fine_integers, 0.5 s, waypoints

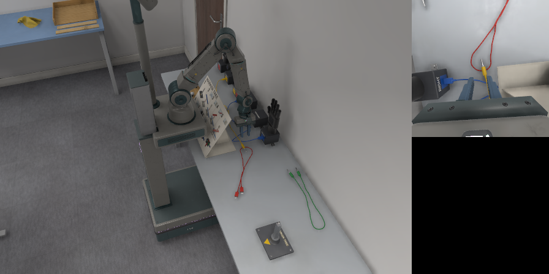R 384 -181 98, -1 -23 -97, -100 5 0, 30. Base. Camera -241 -1377 1465, 21 66 -72, 95 -32 -2
38415,-18061,9779,20411,-21501,2448,2956,0,0,0

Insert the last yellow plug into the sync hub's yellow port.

37129,-18903,2371,22579,-20595,1581,2956,-1,0,0
